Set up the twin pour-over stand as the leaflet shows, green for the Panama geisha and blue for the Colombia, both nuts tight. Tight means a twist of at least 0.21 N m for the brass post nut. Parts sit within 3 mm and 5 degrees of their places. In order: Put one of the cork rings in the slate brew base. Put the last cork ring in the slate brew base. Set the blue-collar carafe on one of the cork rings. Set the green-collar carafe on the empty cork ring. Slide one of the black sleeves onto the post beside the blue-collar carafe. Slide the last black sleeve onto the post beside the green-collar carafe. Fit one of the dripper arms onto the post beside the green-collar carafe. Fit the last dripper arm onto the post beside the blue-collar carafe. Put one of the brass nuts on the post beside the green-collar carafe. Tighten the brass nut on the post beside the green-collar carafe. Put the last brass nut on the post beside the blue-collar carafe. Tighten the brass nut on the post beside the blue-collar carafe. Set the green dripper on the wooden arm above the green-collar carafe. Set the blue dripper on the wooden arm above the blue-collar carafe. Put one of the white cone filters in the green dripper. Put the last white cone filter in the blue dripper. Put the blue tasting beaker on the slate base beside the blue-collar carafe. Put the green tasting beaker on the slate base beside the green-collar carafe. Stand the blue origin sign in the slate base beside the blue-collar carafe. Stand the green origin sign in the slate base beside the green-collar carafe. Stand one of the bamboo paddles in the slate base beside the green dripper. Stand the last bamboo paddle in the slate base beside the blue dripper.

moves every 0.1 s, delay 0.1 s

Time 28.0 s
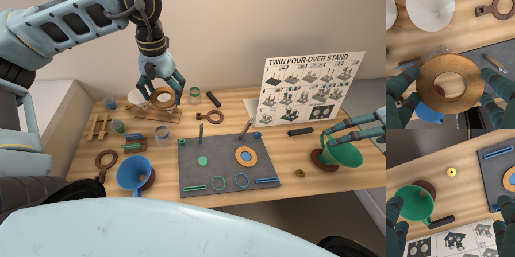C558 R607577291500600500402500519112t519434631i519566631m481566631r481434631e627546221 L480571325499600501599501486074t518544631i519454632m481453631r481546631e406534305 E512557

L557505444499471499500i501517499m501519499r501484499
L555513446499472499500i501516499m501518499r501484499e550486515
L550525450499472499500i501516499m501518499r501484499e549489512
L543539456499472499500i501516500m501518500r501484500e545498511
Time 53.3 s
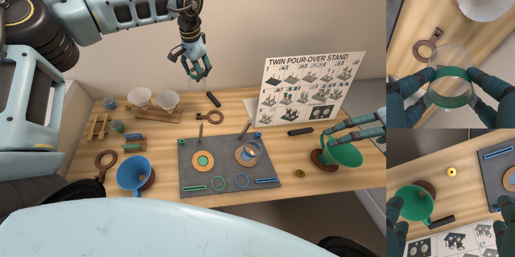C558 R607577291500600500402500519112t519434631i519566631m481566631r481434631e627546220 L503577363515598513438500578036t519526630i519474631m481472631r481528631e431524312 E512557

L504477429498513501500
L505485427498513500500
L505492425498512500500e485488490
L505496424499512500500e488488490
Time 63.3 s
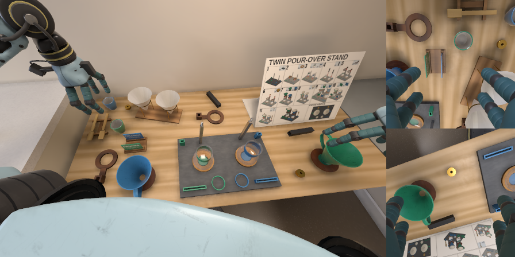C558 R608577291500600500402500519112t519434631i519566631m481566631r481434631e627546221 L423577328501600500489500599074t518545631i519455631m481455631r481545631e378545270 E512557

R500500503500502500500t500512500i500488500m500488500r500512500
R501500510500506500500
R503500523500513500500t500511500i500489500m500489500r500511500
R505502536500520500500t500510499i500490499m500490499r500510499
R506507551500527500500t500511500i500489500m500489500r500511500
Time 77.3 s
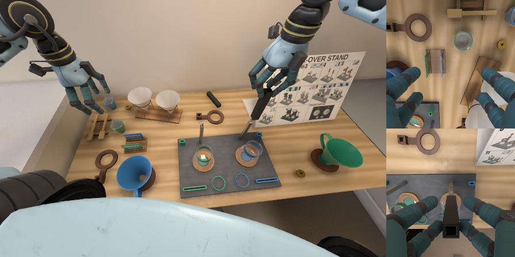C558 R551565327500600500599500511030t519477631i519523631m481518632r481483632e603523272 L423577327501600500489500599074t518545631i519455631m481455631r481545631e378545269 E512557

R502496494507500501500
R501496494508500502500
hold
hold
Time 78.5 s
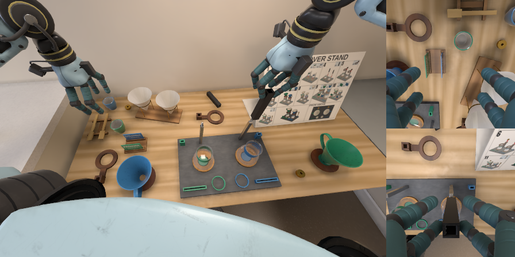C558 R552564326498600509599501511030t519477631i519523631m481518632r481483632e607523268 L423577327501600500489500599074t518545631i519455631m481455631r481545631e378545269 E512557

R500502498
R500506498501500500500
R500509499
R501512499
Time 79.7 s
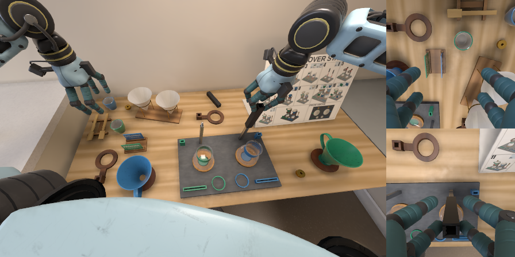C558 R551580326499599512599500510030t519477631i519523631m481518632r481483632e609529268 L423577327501600500489500599074t518545631i519455631m481455631r481545631e378545269 E512557

R501552498
R501546498
R501540498
R500530498
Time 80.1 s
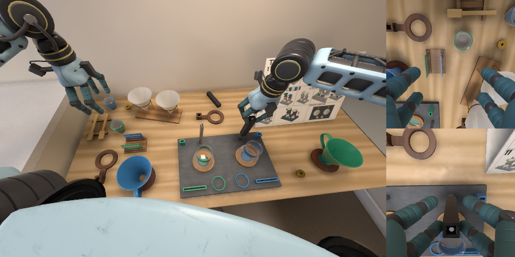C558 R551596325499599511599500510030t519477631i519523631m481518632r481483632e610535269 L423577327501600500489500599074t518545631i519455631m481455631r481545631e378545269 E512557

R500521498
R500513498
R500507499
R500504499
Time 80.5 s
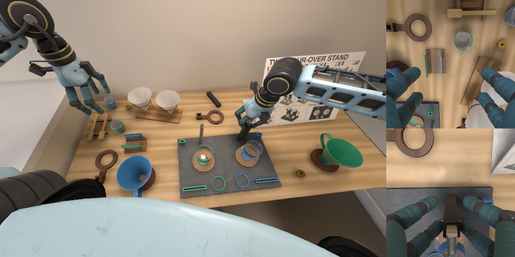C558 R551605325498599512599500510030t519477631i519523631m481518632r481483632e610539270 L423577327501600500489500599074t518545631i519455631m481455631r481545631e378545269 E512557

hold
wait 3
Rm500499500r500501500
Rt500499500i500501500m500501500r500499500
Rt500496500i500504500m500504500r500496500
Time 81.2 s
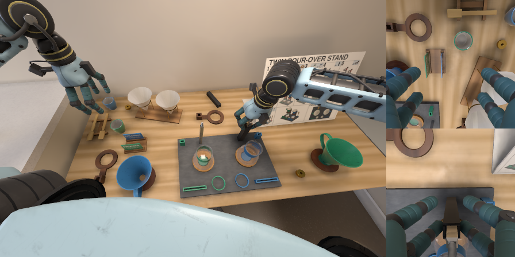C558 R551606325498599512599500510030t519477631i519523631m481519632r481483632e610539270 L423577327501600500489500599074t518545631i519455631m481455631r481545631e378545269 E512557

Rt500494500i500506500m500506500r500494500
Rt500496500i500504500m500510499r500488499
Rm500508499r500491499
Rm500505499
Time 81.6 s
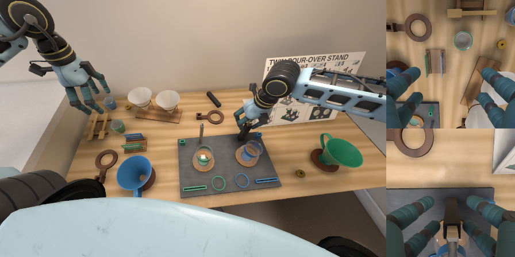C558 R551606325498599512599500510040t519472631i519528631m481527631r481474631e610539270 L423577327501600500489500599074t518545631i519455631m481455631r481545631e378545269 E512557

R501499498
R501498498
R501496499e500494499
R501487499
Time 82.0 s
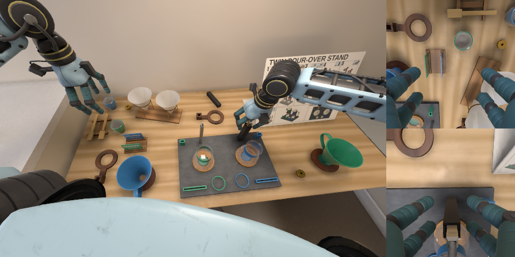C558 R551605325498599512599500510040t519472631i519528631m481529631r481472631e610539270 L423577327501600500489500599074t518545631i519455631m481455631r481545631e378545269 E512557

R501476499
R502459498
R505447496
R515441490499500500500
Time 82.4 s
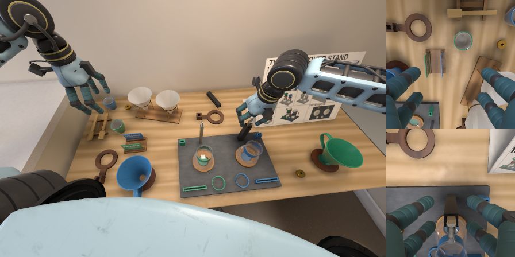C558 R552595325498599512599500510040t519472631i519528631m481529631r481472631e611535269 L423577327501600500489500599074t518545631i519455631m481455631r481545631e378545269 E512557

R526444483498500500500
R541455473497500500500
R554468466496500499500e527498454
R563480460496500499500e529505445
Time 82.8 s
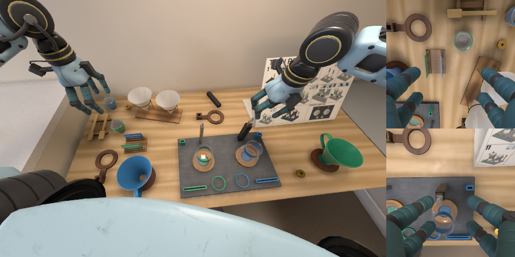C558 R560581320498599511599501510040t519472631i519528631m481529631r481472631e615532262 L423577327501600500489500599074t518545631i519455631m481455631r481545631e378545269 E512557

R567488457495500499500
R569494456495500499500
R569497456495500499500
R568499456495500499500
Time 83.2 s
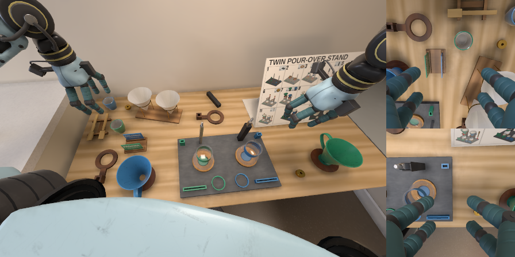C558 R580577308499600507599501511040t519472631i519528631m481529631r481472631e623534245 L423577328501600500489500599074t518545631i519455631m481455631r481545631e378545270 E512557

R566500457495500499500
R560501461
R551501466496500499500
R538501475
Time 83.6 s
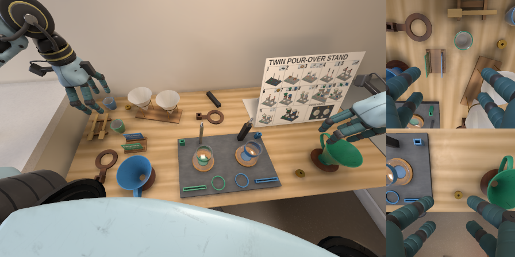C558 R600577296499600503599501511040t519472631i519528631m481529631r481472631e627542227 L423577328501600500489500599074t518545631i519455631m481455631r481545631e377545270 E512557

R526500483
R514500490
hold
R502500497499500499500
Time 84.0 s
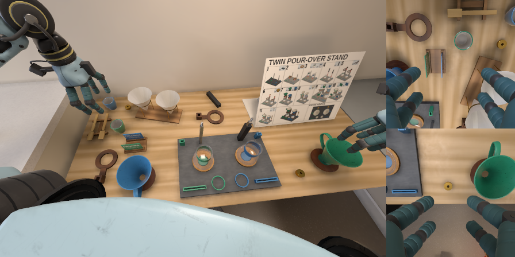C558 R608577290499600501599501511040t519472631i519528631m481529631r481472631e627545219 L423577328501600500489500599074t518545631i519455631m481455631r481545631e377545270 E512557

hold
hold
hold
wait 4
B501497500
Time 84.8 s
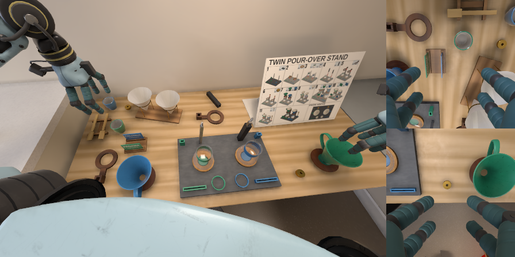C558 R608577290500600500599500511040t519472631i519528631m481529631r481472631e627545219 L423577328501600500489500599074t518545631i519455631m481455631r481545631e378545270 E512557

B504487500
R500500500 B509472501
B513458501
R507503500 B516448501
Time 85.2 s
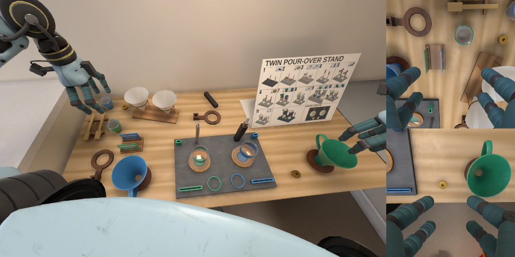C557 R609576290501600500599499511040t519472631i519528631m481529631r481472631e627545219 L424578328501600500489500599074t518545631i519455631m481455631r481545631e378545270 E512557

B518442501
B518441502
B517445502
B515453501
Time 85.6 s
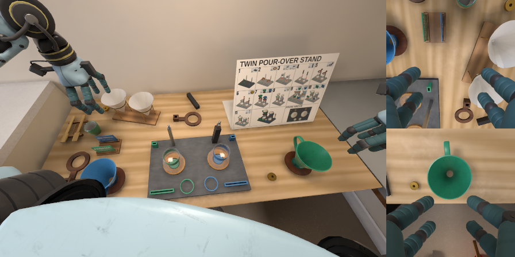C558 R608578290500600500599500511040t519472631i519528631m481529631r481472631e623545219 L422577328500600500489500599074t518545631i519455631m481455631r481545631e374545270 E512557

B512464500
B507478500
hold
hold
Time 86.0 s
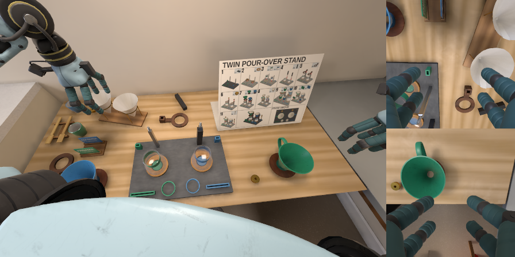C558 R607578290499600500599501511040t519472631i519528631m481529631r481472631e625545219 L422577327500600500489500599074t518545631i519455631m481455631r481545631e375545269 E512557

hold
hold
hold
hold
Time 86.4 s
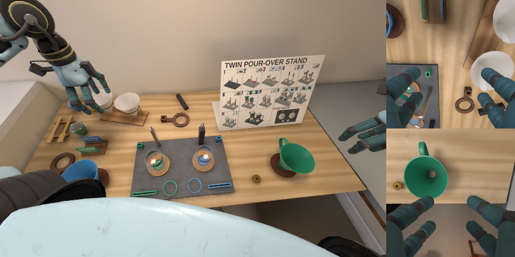C558 R608577290500600500599500511040t519472631i519528631m481529631r481472631e627545220 L423577328501600500489500599074t518545631i519455631m481455631r481545631e378545270 E512557

hold
hold
L502502501500502500500t500496500i500503500m500503500r500497500
L507505505500504500500t500488500i500512500m500512500r500489500
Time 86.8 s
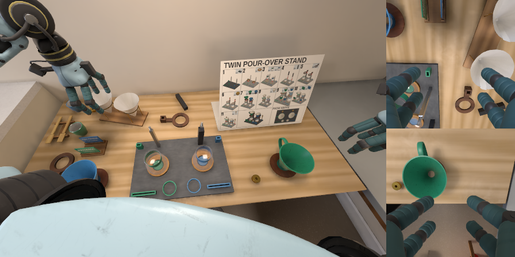C558 R608577290500600500599500511040t519472631i519528631m481529631r481472631e627545220 L423577328501600500489500599074t518545631i519455631m481455631r481545631e378545270 E512557

L518510513500509500500t500488500r500489500
L527516520500514500500t500488500i500512500m500512500r500489500
L538523528501520500500t500488500i500512500m500512500r500488500
L545528534501525500500t500490500i500511500m500512500r500488500
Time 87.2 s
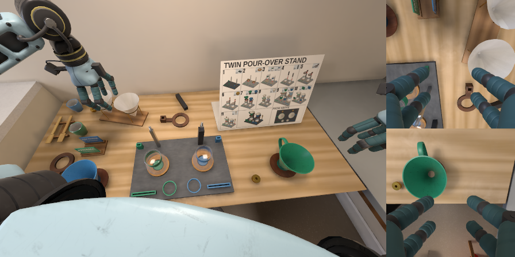C558 R608577290500600500599500511040t519472631i519528631m481529631r481472631e627545220 L428581332500600499499501600049t518532631i519467631m481466631r481534631e379543274 E512557

L551532538501528500500t500497499i500506499m500506499r500494499
L554533540501529499500t500497500i500504500m500504500r500496500
L556534541501530499500t500497500i500504499m500504499r500496499
L556534541501530499500t500493499i500509498m500509498r500491498e547495549
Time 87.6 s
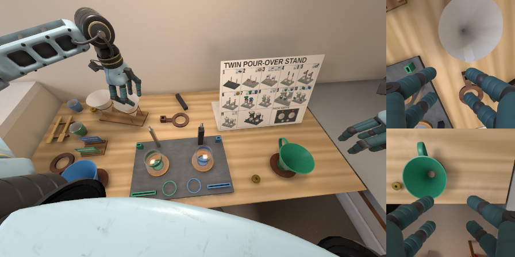C558 R608577290500600500599500511040t519472631i519528631m481529631r481472631e627545219 L445591345500600499531501595033t518524631i519476631m481475631r481525631e391538292 E512557

L556535542502530499500t500499500i500503500m500503500r500497500e552498547
L556535542502530499500i500499500m500500501r500500501
L556534542502530499500i500497501m500497501r500503501
L556534541502530499500
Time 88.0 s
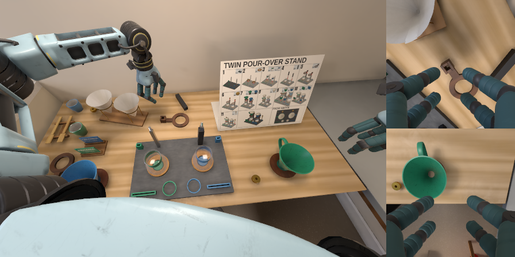C558 R608577290500600500599500511040t519472631i519528631m481529631r481472631e627545219 L460601357500600498556502583028t518522631i519479630m481479631r481522631e403537304 E512557

L555534541502530499500
L553533539502529499500
L545531534502525499500
L536529527502520499500
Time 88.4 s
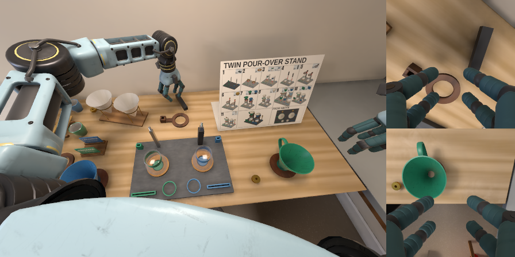C558 R608578290500600500599500511040t519472631i519528631m481529631r481472631e627545219 L478613371499600498581502559030t518523631i519477631m481477631r481523631e428544316 E512557

L524523518502514499500
L514517510
L506510504
hold
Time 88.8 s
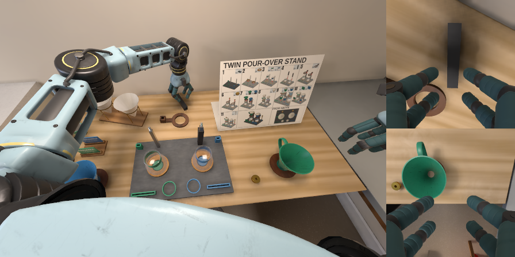C558 R608578290500600500599500511040t519472631i519528631m481529631r481472631e627545219 L485619376500600499587501549030t518523631i519477631m481477631r481523631e438549317 E512557

hold
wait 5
L498499499
hold
hold
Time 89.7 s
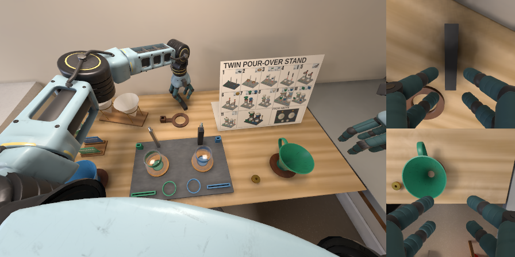C558 R608578290500600500599500511040t519472631i519528631m481529631r481472631e627545219 L485620376500600500588500548030t518523631i519477631m481477631r481523631e438549317 E512557

hold
L499505499500501500500
L499512499
L499522499
L499528499
L499529499
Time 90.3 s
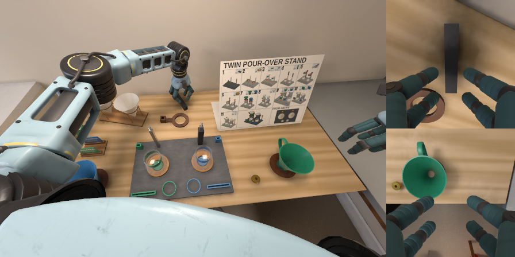C558 R608578290500600500599500511040t519472631i519528631m481529631r481472631e627545219 L485623376500600500588500548030t518523631i519477631m481477631r481523631e439551317 E512557

L499527499
L499520498
L499514499
hold
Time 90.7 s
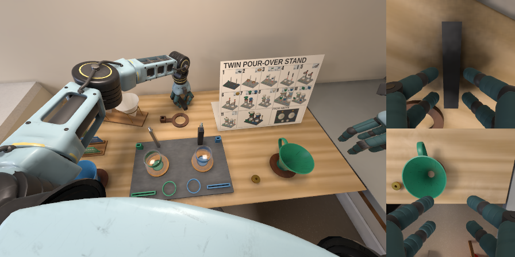C558 R608578290500600500599500511040t519472631i519528631m481529631r481472631e627545219 L485631376500600499588500548030t518523631i519477631m481477631r481523631e441556317 E512557

hold
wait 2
Lm500502500r500498500
hold
hold
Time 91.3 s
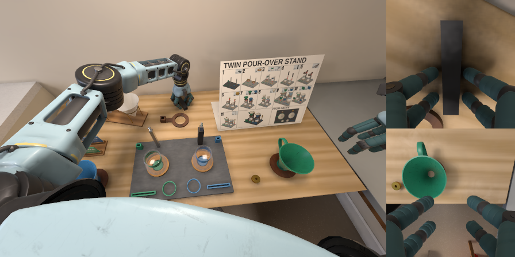C558 R608578290500600500599500511040t519472631i519528631m481529631r481472631e627545219 L485633376500600500588500548030t518523631i519477631m481479631r481521631e441557317 E512557

hold
Lm500502500r500498500
hold
hold
Lm500502500r500498500
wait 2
Lm500502500r500498500
hold
Lm500502500r500498500
Lm500502500r500498500
hold
L499498498
L499492498m500502500r500498500
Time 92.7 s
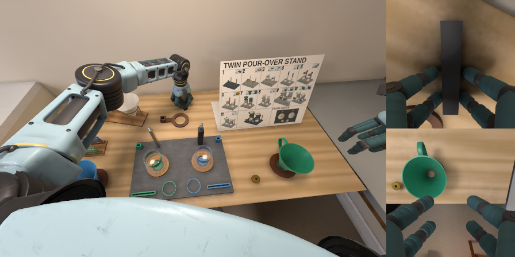C558 R608578290500600500599500511040t519472631i519528631m481529631r481472631e627545219 L485633376500600500588500548030t518523631i519477631m481483631r481518631e441557317 E512557

L498483497
L496468494
L492454490r500497499
L489441489500501500500m500503499r500496499
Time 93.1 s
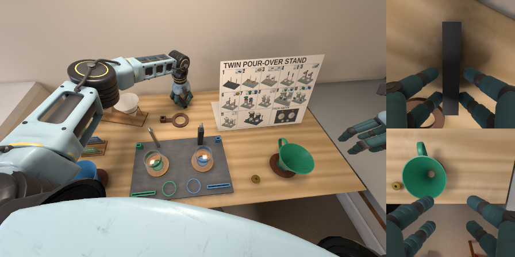C558 R608578290500600500599500511040t519472631i519528631m481529631r481472631e627545219 L484628375500600500588500548030t518523631i519477631m481483632r481518632e439554317 E512557

L486432489500502500500
L486426490500504500500
L487423490499505500500e482463493
L488423486499507500500
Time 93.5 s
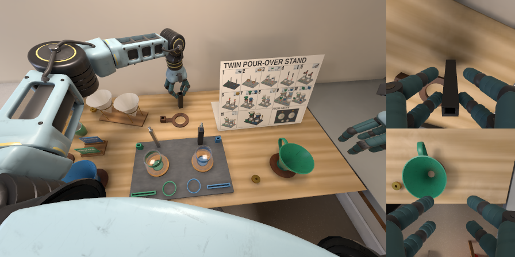C558 R608578290500600500599500511040t519472631i519528631m481529631r481472631e627545219 L481607373500600501589500545030t518523631i519477631m481483632r481517632e430544316 E512557

L489423481499509500500
L488425474499510500500
L487428468499510500500
L485436459499510500500
